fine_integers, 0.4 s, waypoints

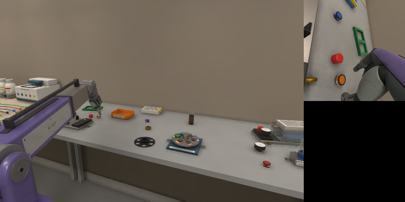R 768 263 46, 31 -25 -92, 62 79 -1, 31, tips 15 13 122, 15 82 123, 6 36 87, -9 32 78, -18 33 70. Base. Camera -132 -501 431, 88 38 -27, 40 -92 0
76780,26284,4566,8968,26014,-1926,3126,1535,1302,12205,1519,8219,12307,633,3637,8667,-869,3167,7823,-1847,3263,7047,0,0,0

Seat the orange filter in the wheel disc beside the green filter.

76739,26517,3950,8843,26058,-1815,3156,1537,1396,12204,1511,8224,12322,668,3621,8687,-825,3177,7767,-1814,3289,7104,-5,15,1
